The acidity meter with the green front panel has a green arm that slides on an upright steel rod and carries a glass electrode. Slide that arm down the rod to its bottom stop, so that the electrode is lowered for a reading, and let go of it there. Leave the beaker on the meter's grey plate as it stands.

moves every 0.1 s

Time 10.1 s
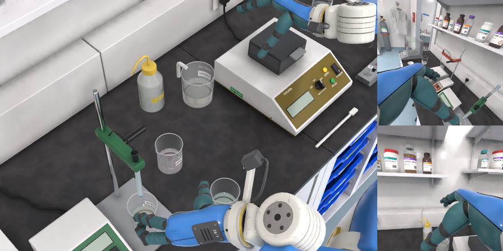C552 R536690463427568498469469590096t515488623i521606624m504606625e635701493 L495684354468560573587489547096t515512623i521394624m504394625e519687257

R501499499t500501500i500499500m500499500 L501499499
R496499495500499500500t500512501i500488501m500488500
R487499488501497499500t500511501i500487501
R475501478502495497500t500514501i500487501m500488500
R463502468503493496500t500512500i500489500m500488500
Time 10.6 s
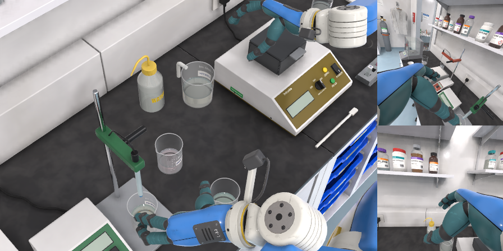C552 R529690457429570495463469588076t515501624i521591626m504593625e626700494 L495684354468560573587489548096t515512623i521394624m504394625e519687257

R456504463503492495500t500505500i500498500m500499500
R455505461503492495500t501516500i500490500m500495500 L500499499
R456508462503492495500t500504500i500498500m500499500
R457510464503491496500t500515499i500490499m500493499
R458515467503491496500t499496500i500501500m500496500
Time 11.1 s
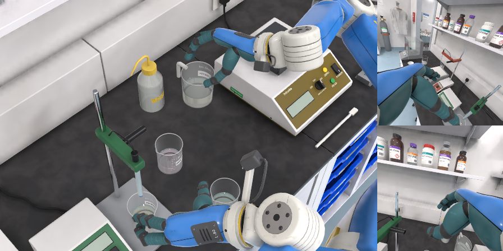C552 R505695438437577489448468579053t515516624i521581625m504586625e594698489 L495685354468560573587488548096t515512623i521394624m504394625e519687257

R458520470503491496500i500502500e458508482
R460525475503492496500e465512484
R463530480502492496500e472517486
R471528486502493497500
R481523492501495498500
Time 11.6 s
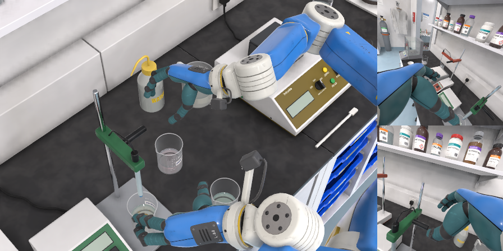C552 R486710426445582485435469570060t515509625i521584626m504585625e577704481 L494685353468560573587488548096t515512623i521394624m504394625e519687257

R492513498501497499500
R499504501
hold
hold
hold
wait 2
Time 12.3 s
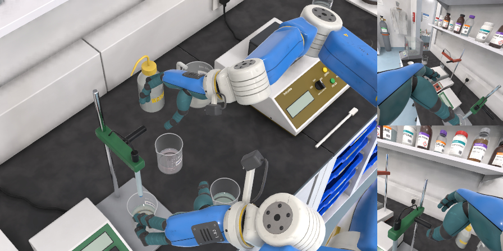C552 R485712426446583485434469569060t515509625i521584626m504585625e576705480 L495684354468560573587488547096t515512623i521394624m504394625e519687257

R503497500
hold
hold
hold
R497506500t501504500i500496500m500495500
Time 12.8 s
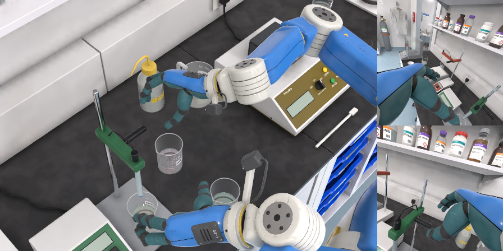C552 R485712426446583485434469569060t515509625i521584626m504585625e576705480 L495684354468560573587488547096t515512623i521394624m504394625e519687257

R491514500
R487521500i500496500m500495500
R484523499t500504500i500495500m500495500
R484524498t500504500i500495500m500495500
R486522498t500504500i500495500m500495500
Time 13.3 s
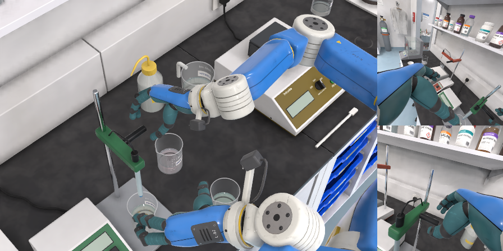C552 R477724425446583485434469568046t515515625i521577626m504576625e573710478 L495685354468560573587488548096t515512623i521394624m504394625e519687257

R490517498t500504500i500494500m500495500
R494511498t500504500i500494500m500495500
R498504500500500501500t500504500i500494500m500495500
Rt500505500i500494500m500495500
Rt500505500i500494500m500495500
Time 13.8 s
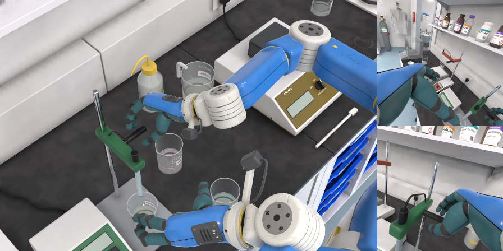C552 R474728425445582485434469569033t515521625i521568626m504569625e572714477 L495684354468560573587488547096t515512623i521394624m504394625e519687257

Rt500505500i500494500m500495500
Rt500505500i500494500m500495500
Rt500506500i500494500m500495500
Rt500506500i500494500m500495500
Rt500506500i500494500m500495500
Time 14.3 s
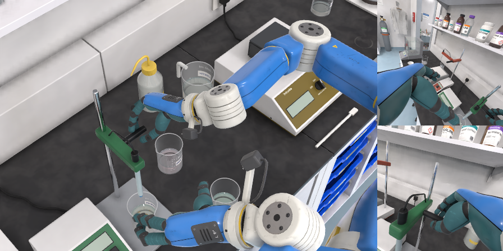C552 R474728425445582485434469569019t516528625i521561626m504563626e572714477 L495684354468560573587488547096t515512623i521394624m504394625e519687257

Rt500506500i500499500m500499500
R502499499t500506499i500500499
Rt500506500m500501499
R502500499t500506499
R502505500t500505498i500493498m500496498
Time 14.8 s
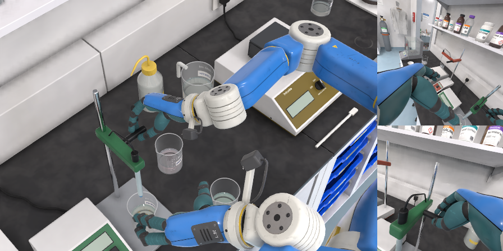C552 R474728425445582485434469569012t515535625i521561626m504563626e572714477 L495684354468560573587488547096t515512623i521394624m504394625e519687257

R502513500t501517493i499485495m500491497
R501524500t503527487i498477491m500487495
R501532500t503530486i498477490m501487495
R502537500e504525499
R503539501
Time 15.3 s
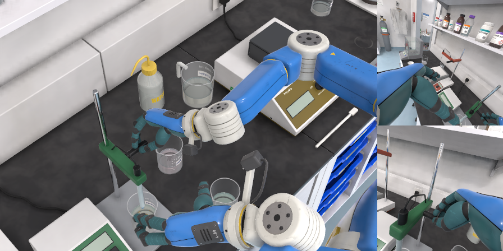C552 R474743425445582485434469569004t516539623i525554624m505561626e573721477 L495685354468560573587488547096t515512623i521394624m504394625e519687257

R502538500i496484492m500487494
R501535500
R501527500e503512499
R502520501e500497501
R502513501e497486502
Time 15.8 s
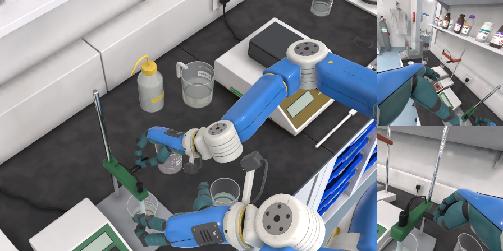C552 R474757424444582485434468568000t516543622i522552623m504560625e575728476 L495684353468560573587488547096t515512623i521394624m504394625e519687257

R502511502i498485494m501488495e497486502
R501511502t502519491i498488495m501489495e498494500
R500511502t501514494i497491497m500491496e499500499
Rt500508497i496495498m500492497
Rt500503499i498497499m500494498
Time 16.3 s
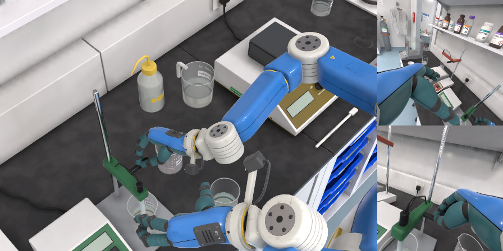C552 R474757424443581485435467568000t516543622i521553624m504561626e574723477 L495684353468560573587488547096t515512623i521394624m504394625e519687257

Rt500501500i499499499m500495498
R501508502t500492501i500506501m500502499
R501504501t499477503i501521502m500510500
R501499499t498467502i501525501m500521499
R502492499t498470502i500522501m500520500
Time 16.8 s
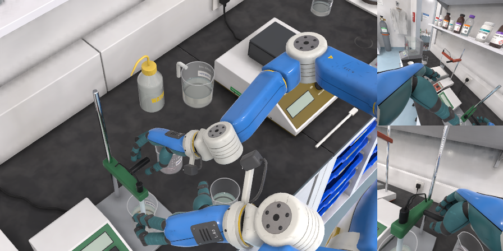C552 R474758424445582485434469568041t515519625i522574626m504575626e574723477 L494685354468560573587488547096t515512623i521394624m504394625e519687257

R506485500i499516499m500515499
R512483502t500493500
R519477506i499504500
R525471511i500501500m500501500
R529469514
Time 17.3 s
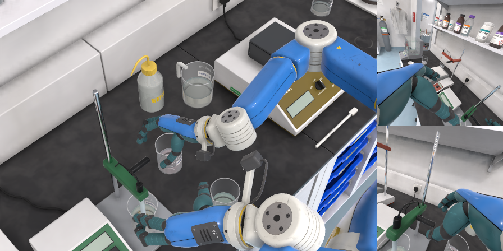C552 R482747427445582485434469569063t515508625i521585625m504585625e578717481 L495684353468560573587488547096t515512623i521394624m504394625e519687257

R532470516
R533472518
R533474519
R527480516
R520486512
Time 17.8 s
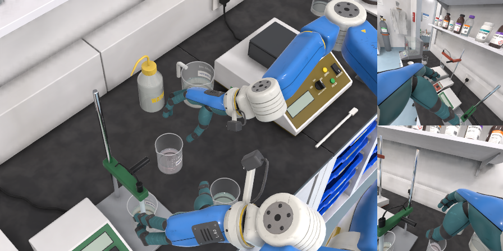C552 R497735436445582485434469568063t515508625i521585625m504586625e593708489 L495684354468560573587488547096t515512623i521394624m504394625e519687257

R511492506
hold
hold
hold
hold
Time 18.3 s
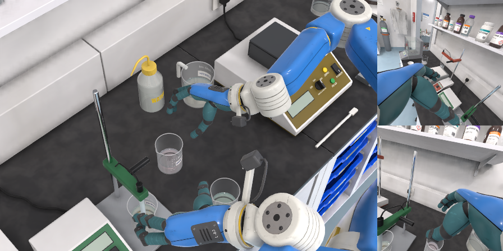C552 R498734437445582485434469568063t515508625i521585625m504586625e596707490 L495684354468560573587488547096t515512623i521394624m504394625e519687257

hold
hold
hold
hold
hold
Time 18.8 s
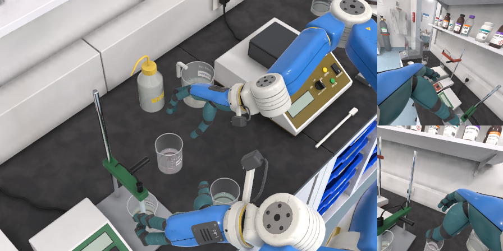C552 R498734437445582485434469568063t515508625i521585625m504586625e596707490 L495684354468560573587488547096t515512623i521394624m504394625e519687257

hold
hold
hold
hold
hold
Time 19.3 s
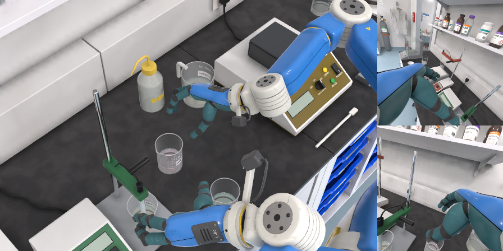C552 R498734437445582485434469568063t515508625i521585625m504586625e596707490 L495684354468560573587488547096t515512623i521394624m504394625e519687257

hold
hold
hold
hold
hold
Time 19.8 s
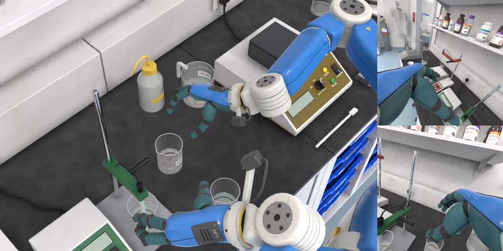C552 R498734437445582485434469568063t515508625i521585625m504586625e596707490 L495684354468560573587488547096t515512623i521394624m504394625e519687257

done
